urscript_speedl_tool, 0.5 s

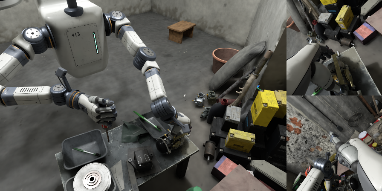R -79 404 447, 96 6 27, 27 4 -96, 0, tips 65 95 80, 22 46 73, 5 45 75, -12 43 75, -30 54 78. L 139 634 487, -5 100 -6, -81 -7 -58, 92, tips 15 9 124, 21 -98 125, 4 -98 126, -13 -98 121, -27 -96 106. Camera 916, -1 64 77, 100 2 0

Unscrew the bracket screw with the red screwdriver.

speedl(in_tool([0.000, 0.000, 0.000, 0.00, 0.00, 0.00]), a=5) # right
rq_move(255) # right
set_thumb([0.000, 0.000, 0.000]) # right
set_index([0.000, 0.000, 0.000]) # right
set_middle([0.000, 0.000, 0.000]) # right
set_ring([0.000, 0.000, 0.000]) # right
set_little([0.000, 0.000, 0.000]) # right
speedl(in_tool([0.008, -0.003, 0.017, -0.28, -0.09, 0.17]), a=5) # left
rq_move(6) # left
set_thumb([0.000, 0.000, 0.000]) # left
set_index([0.000, 0.000, 0.000]) # left
set_middle([0.000, 0.000, 0.000]) # left
set_ring([0.000, 0.000, 0.000]) # left
set_little([0.000, 0.000, 0.000]) # left
